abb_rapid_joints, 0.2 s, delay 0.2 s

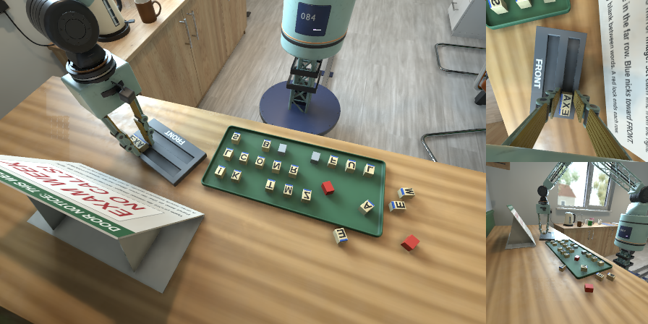R joints 23 58 83 0 38 -93, 867 -347 47, 0 0 -100, 94 -33 0, 38. Torso joints 155. Camera 1179 107 592, -51 -23 -83, -33 94 -5
MoveAbsJ [22.5,58.5,83.0,0.2,38.5,-93.2], vmax, fine, tool0;
g_MoveTo 38.0;
Set_torso [155.4];

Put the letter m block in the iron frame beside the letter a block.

MoveAbsJ [20.7,56.0,85.0,0.2,38.9,-92.9], vmax, fine, tool0;
